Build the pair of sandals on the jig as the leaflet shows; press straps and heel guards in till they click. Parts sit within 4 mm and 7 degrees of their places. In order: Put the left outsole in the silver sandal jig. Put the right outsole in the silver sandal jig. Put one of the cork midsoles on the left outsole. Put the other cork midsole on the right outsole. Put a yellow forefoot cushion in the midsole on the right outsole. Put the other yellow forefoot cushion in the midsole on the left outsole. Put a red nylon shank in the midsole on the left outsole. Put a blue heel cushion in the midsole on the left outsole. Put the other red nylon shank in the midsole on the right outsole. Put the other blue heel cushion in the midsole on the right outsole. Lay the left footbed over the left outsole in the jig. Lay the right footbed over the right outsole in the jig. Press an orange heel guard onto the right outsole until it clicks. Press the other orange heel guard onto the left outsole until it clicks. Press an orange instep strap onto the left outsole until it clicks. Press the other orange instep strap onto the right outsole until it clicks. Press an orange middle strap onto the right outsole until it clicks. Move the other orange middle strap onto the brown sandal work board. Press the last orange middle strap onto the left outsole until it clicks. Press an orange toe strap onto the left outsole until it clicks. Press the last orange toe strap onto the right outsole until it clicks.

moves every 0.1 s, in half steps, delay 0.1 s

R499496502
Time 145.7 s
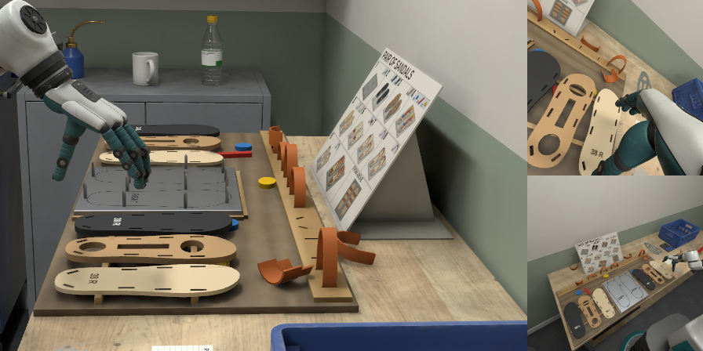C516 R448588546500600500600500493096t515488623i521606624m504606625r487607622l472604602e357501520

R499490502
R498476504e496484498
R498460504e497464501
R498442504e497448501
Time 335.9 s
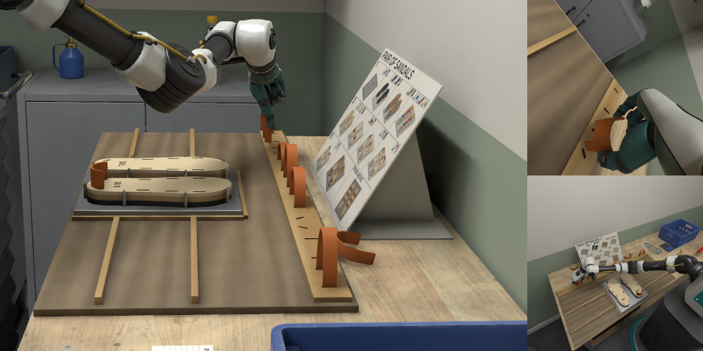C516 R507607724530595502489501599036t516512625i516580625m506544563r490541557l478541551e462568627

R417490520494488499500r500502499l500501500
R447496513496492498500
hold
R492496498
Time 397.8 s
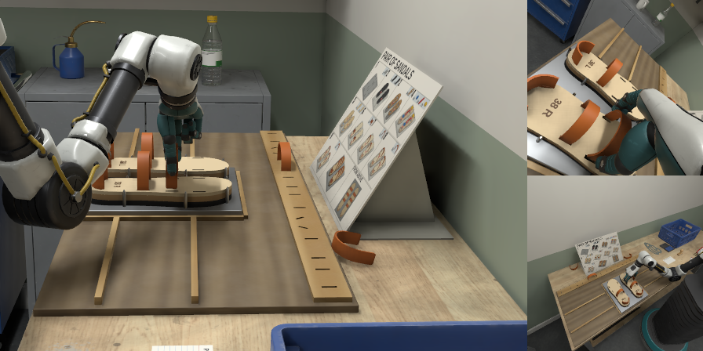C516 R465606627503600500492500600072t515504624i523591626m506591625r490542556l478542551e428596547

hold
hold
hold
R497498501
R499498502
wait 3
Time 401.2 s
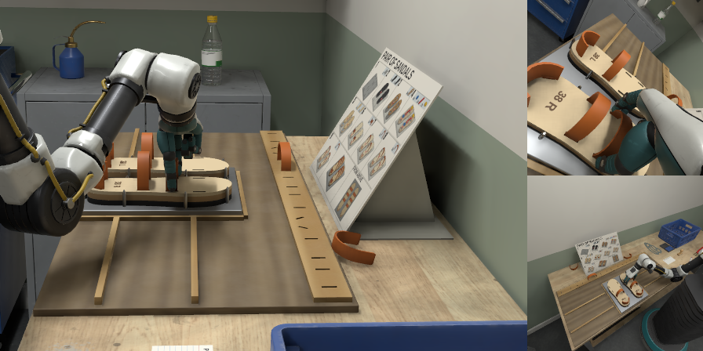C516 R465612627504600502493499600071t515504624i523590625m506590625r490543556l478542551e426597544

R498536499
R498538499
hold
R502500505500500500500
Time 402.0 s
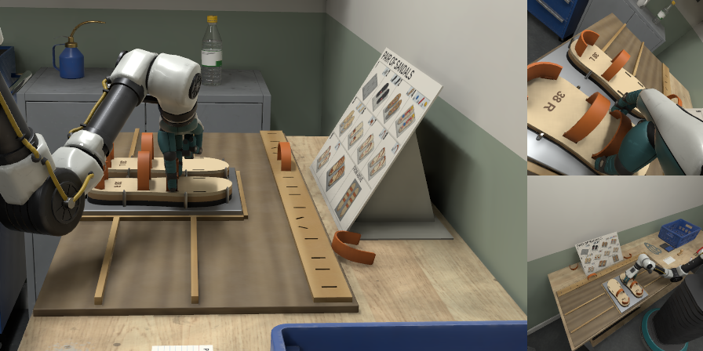C516 R465613627504600502493499600071t516503624i524589625m507589625r490543556l478542551e426597544

hold
R499500502t500523499i499491500m500489499
R500496500t501500500i501500500m500499500
Rt500498500i500502500m500502500
Rt500496500i500504500m500504500
Rt499492500i499508500m500508500r500499502l500499501
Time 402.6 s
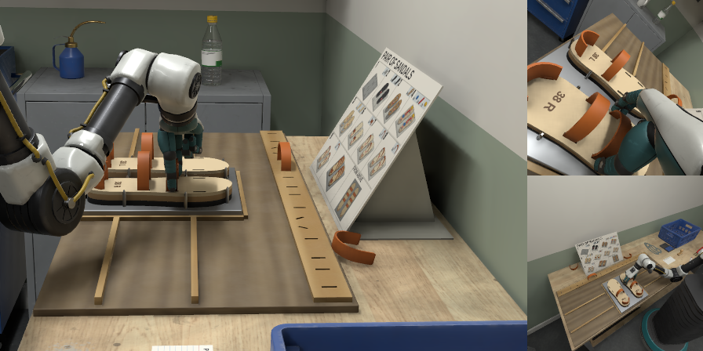C516 R465612627504600501493499600075t517501624i524591625m507590625r490543556l478542551e426597544

Rr500500504l501498505
R496496500t499498500i500502500m500503500r500499504l500499503
Rt499502500i500499500r500497504l501498505
Rr500498504l500499504
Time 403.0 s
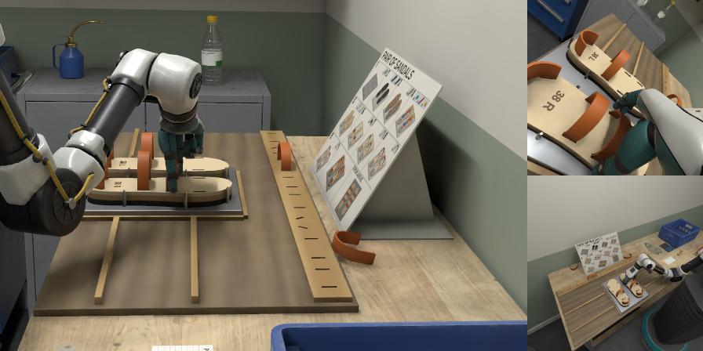C516 R466612627504600502493499600090t516493624i523598625m507598625r490542560l478541554e426597544

Rt500502500r500498504
R500494500r500500502
R510478498499502497500r500500502l501500501
R524458496500504496500l501500501
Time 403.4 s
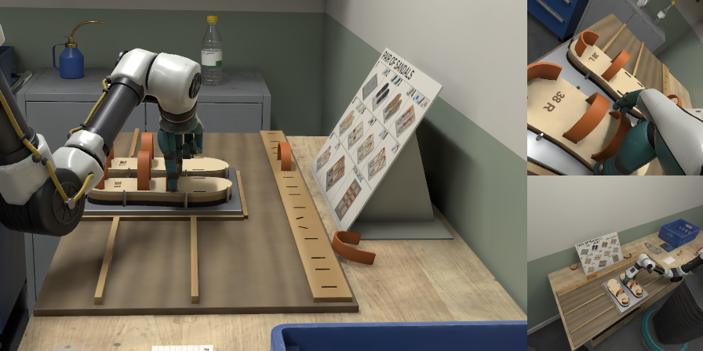C516 R465612627504600502493499600085t515497624i524597625m507597625r490540564l478539558e426597544

R551444491497508492500r500500502
R574444489496510489500
R591448486495514487500
R598456485496516485500
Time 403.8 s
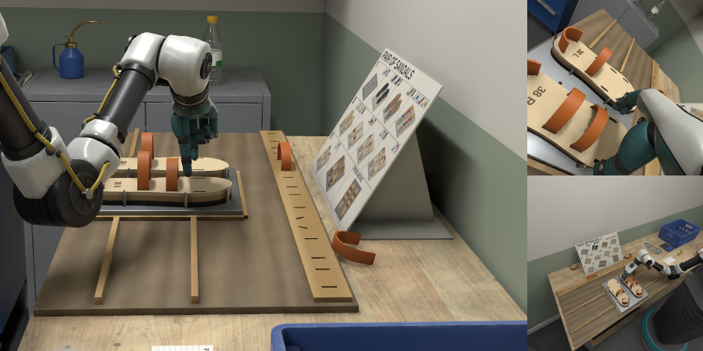C516 R474604626508600500497500600085t515497624i524597625m507597625r490540566l479539559e434594546

R601460484494516484500
R603464485495516482500
R603466485495516482500
R603470483495516482500
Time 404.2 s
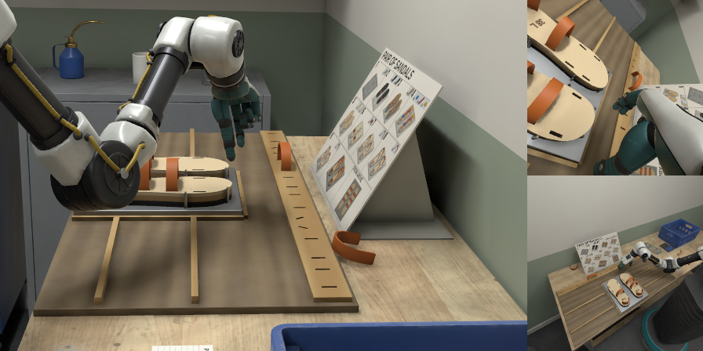C516 R495597623518598495508503600085t515497624i524597625m507597625r490540566l479539559e446588546

R603472483495516482500
R603474483497514483500
R605474484497516483500
R605476484495516482500
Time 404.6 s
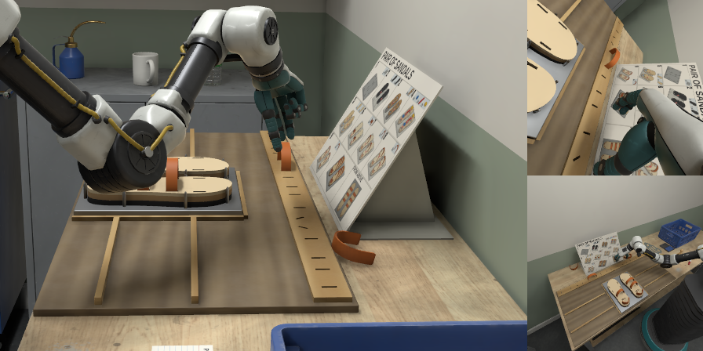C516 R516592621528596490518505598085t515497624i524597625m507597625r490540566l479539559e455580548

R603476485495516482500
R598478485494514484500
R579482487495512487500
R558488490496508489500
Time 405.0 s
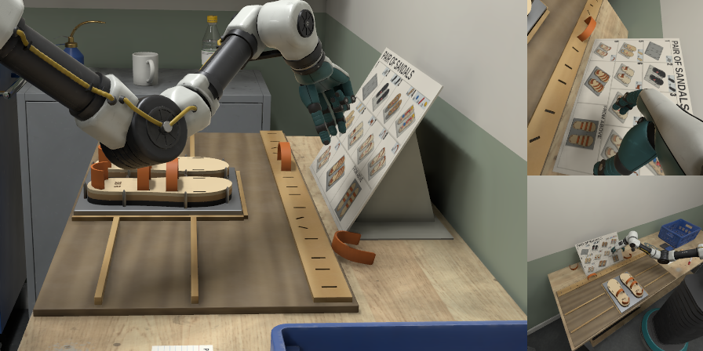C516 R537588618536592484529505596085t515497624i524597625m507597625r490540566l479539559e462572552

R529492494499506493500
R508494497500502496500
hold
R496496500
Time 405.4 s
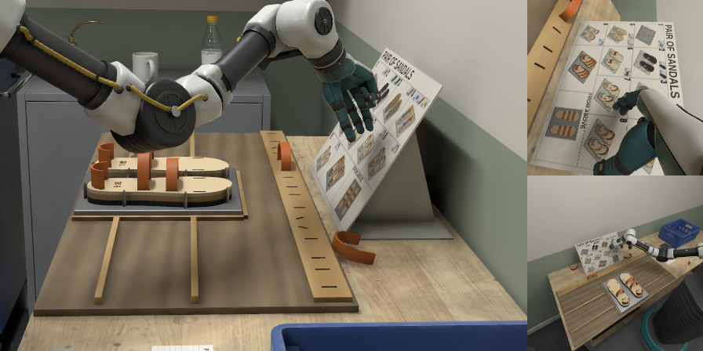C516 R545587616539590481534505594085t515497624i524597625m507597625r490540566l479539559e464568554

hold
Rm500499500
Rt500498500i498503500m499486498
Rt500494500i495506500m498460483
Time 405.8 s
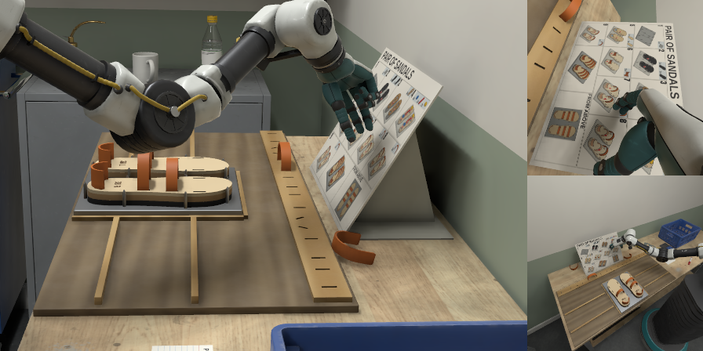C516 R545587616540590481533505594085t515497624i524597625m507596625r490540566l479539559e464568554

Rt500492499i493507499m499453464
Rt500493499i494505499m501464454
hold
Rm501496484
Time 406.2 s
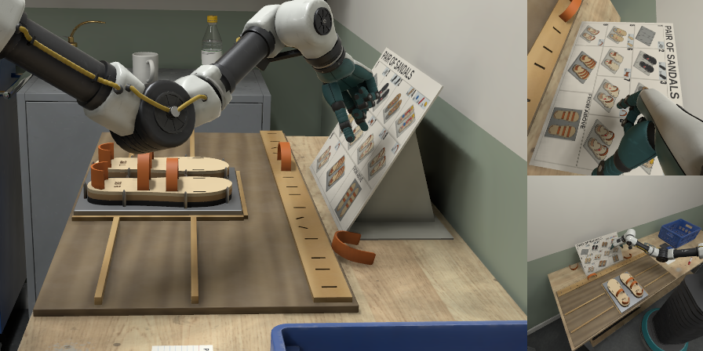C516 R545587616540590481533505594071t515489623i516604624m506545584r490540566l479539559e464568554

Rm500499495
hold
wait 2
B501501500
B503502499
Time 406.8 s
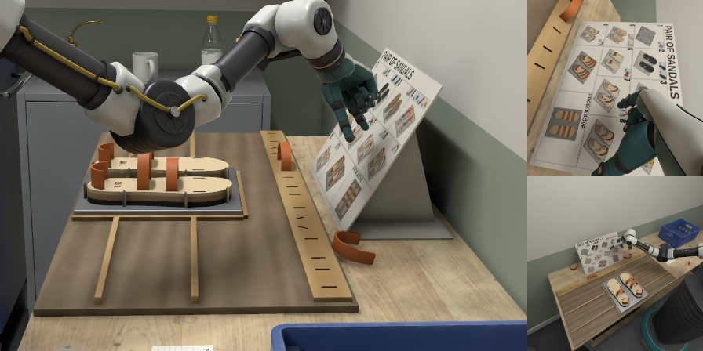C516 R545587616540590481533505594072t515488623i516605624m506543574r490540566l479539559e464568554

B507505499
B511509498
B515512497
B519515496
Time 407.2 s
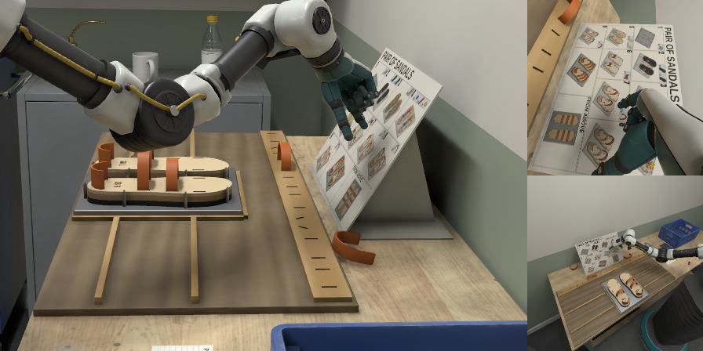C516 R545586619539590481534505594072t515488623i516605624m506543574r490540566l479539559e463568557

B523517496
B526520496
B530523495
B532526494
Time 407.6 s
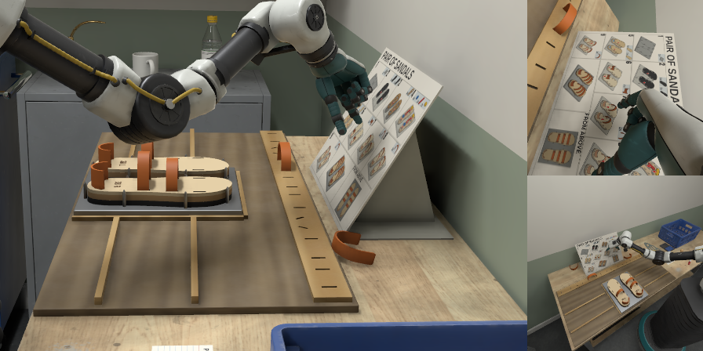C516 R543587630539590481535505594072t515488623i516605624m506543574r490540566l479539559e461568567

B536528493
B539530493
B542532492
B543534492
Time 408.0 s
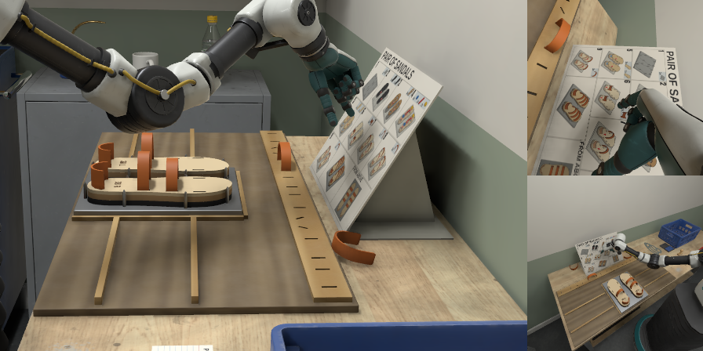C516 R541586645539590480537505593072t515488623i516605624m506543574r490540566l479539559e458568583

B546536491
B548537491
B549538491
B551539491
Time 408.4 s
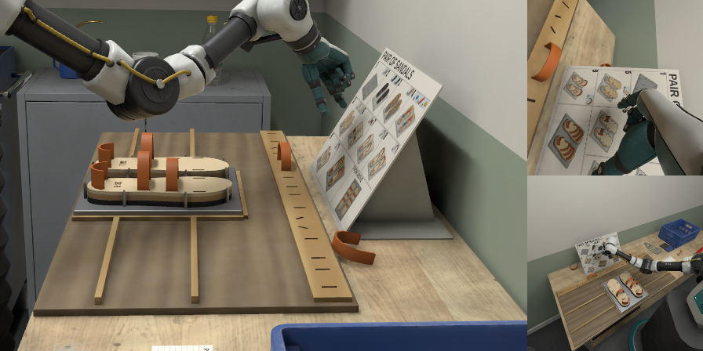C516 R538586664538590479539505592072t515488623i516605624m506543574r490540566l479539559e454568604

B551539491
B552540491
B552540490
B551540490
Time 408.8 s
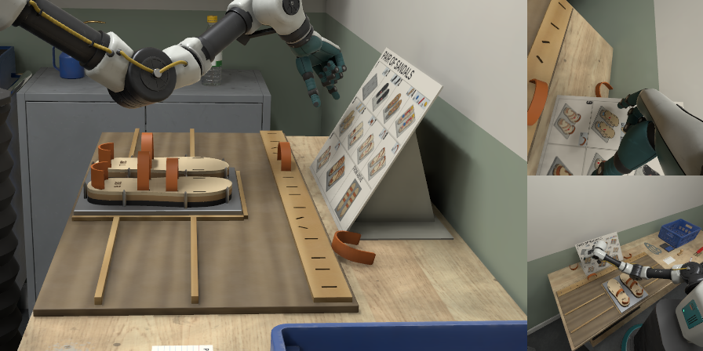C516 R537587686538590478541505591072t515488623i516605624m506543574r490540566l479539559e450568628

B552540490
B550539491
B550539491
B549538491
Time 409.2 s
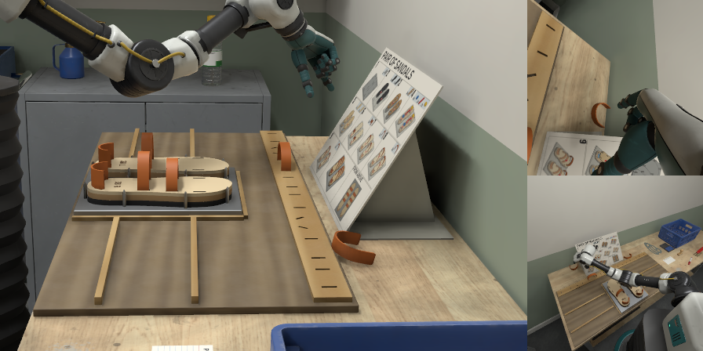C516 R535587708537590477544505590072t515488623i516605624m506543574r490540566l479539559e448568652

B547536491
B545534492
B543533492
B540531493
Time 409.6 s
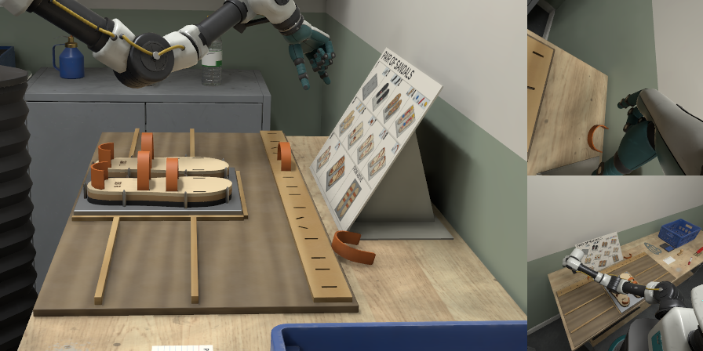C516 R535587727537590476546505589072t515488623i516605624m506543574r490540566l479539559e446568674

B538530493
B535527494
B532525494
B528522495
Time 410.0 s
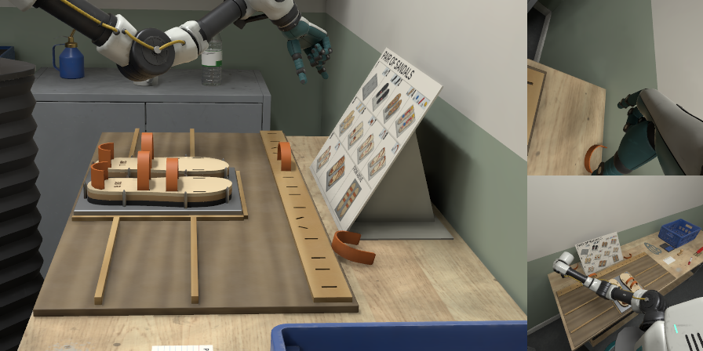C516 R534587743536590475548505588072t515488623i516605624m506543574r490540566l479539559e444568692

B525519495
B521516496
B517513497
B513510498
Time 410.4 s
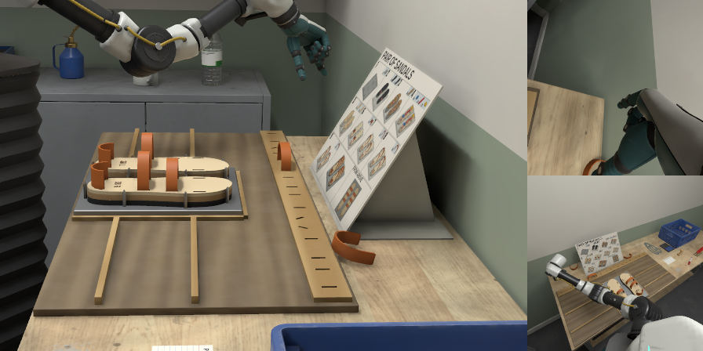C516 R535587753536590475549505587072t515488623i516605624m506543574r490540566l479539559e444568704

B510508498
B506505499
hold
hold
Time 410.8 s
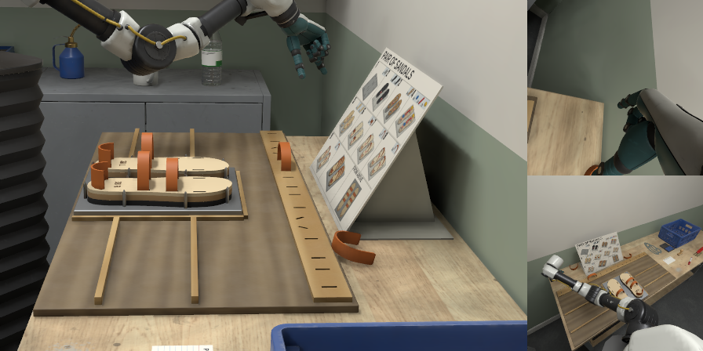C516 R535587757536590474549505587072t515488623i516605624m506543574r490540566l479539559e443568709

hold
hold
hold
hold
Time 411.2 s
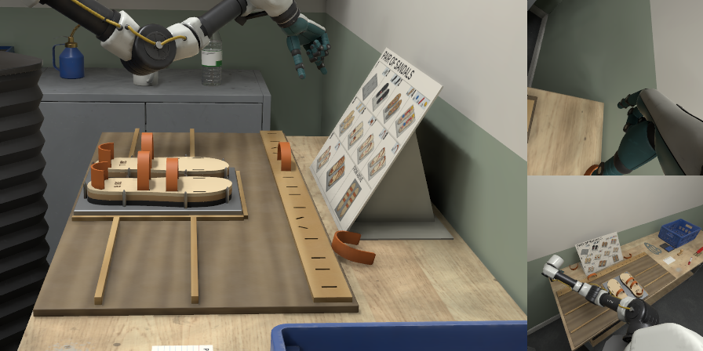C516 R535587757536590475549505587072t515488623i516605624m506543574r490540566l479539559e443568709

hold
hold
R510490478499504497500t500509502i499493502
R526486455498510495500t500517502i499483502
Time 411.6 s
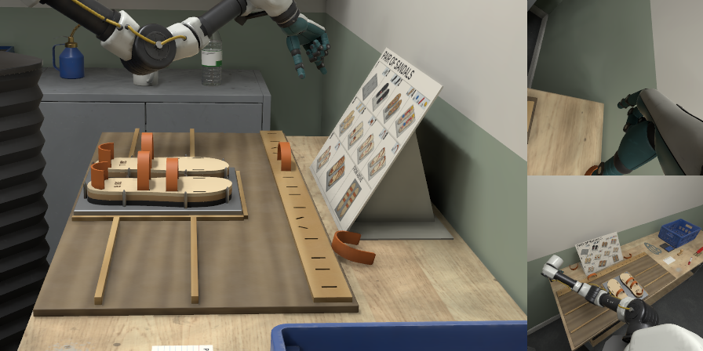C516 R535587757536590474549505587071t515488623i516605624m506543574r490540566l479539559e443568710

R544480432497514492500t500516501
R551478420497518492500t500511500i500489500
R556474416497520492500t500510499i500492499
R557474414495520491500t500512500i500491500
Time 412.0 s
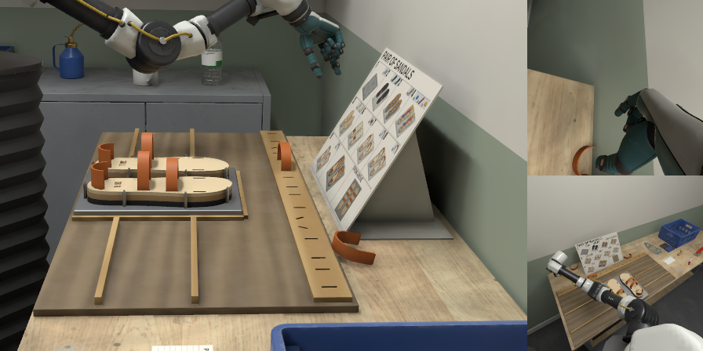C516 R544584744537588470558504581045t515506625i515587626m506543574r490540566l479539559e447566705

R557472412496518489500t500513500i500489500
R556474411496518489500t500511500i500488500
R555474413496520489500t500509500i500488500
R551476420495518491500t500508500i500494500
